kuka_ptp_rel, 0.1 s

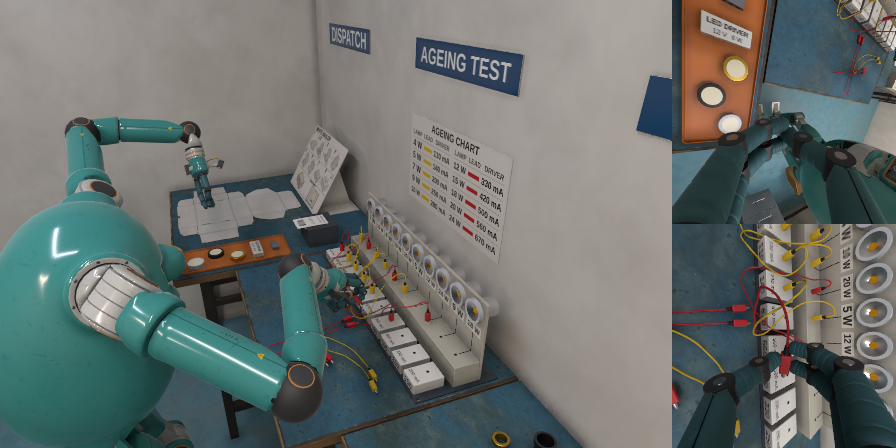R joints 55 59 -43 124 32 -75 74, 543 -173 132, 72 13 -68, 70 -13 70, 6, tips 0 -11 144, 12 13 146, -12 12 145. L joints 70 113 -63 104 -41 77 -87, 360 395 230, -2 -51 -86, -3 -86 51, 0, tips 0 5 144, 12 -3 146, -12 -3 146. Torso joints 461. Base. Camera 36 -984 824, 44 78 -45, 86 -51 -3

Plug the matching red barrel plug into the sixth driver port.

R: PTP_REL {A1 -3.08, A2 -3.13, A3 1.98, A4 -1.40, A5 -6.29, A6 2.82, A7 5.91}
R: GRIP(0.0)
L: GRIP(0.5)
